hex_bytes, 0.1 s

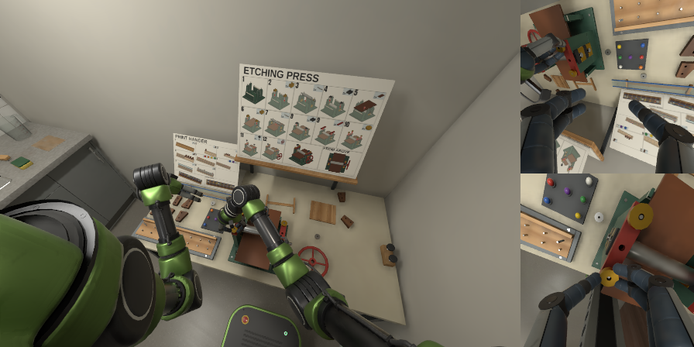R -112 775 341, 2 100 -1, 96 -2 26, 16, tips 0 -16 144, 12 16 146, -12 16 146. L -276 659 436, 47 86 20, -82 33 47, 60, tips 0 39 145, 12 -38 146, -12 -37 146. Base. Camera 1834, 0 77 64, 100 0 0

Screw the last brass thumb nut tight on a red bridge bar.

8088018017FB7FE817FE28007D381480082280F80081C805800800800800800800868800800800800800800800800800800800800
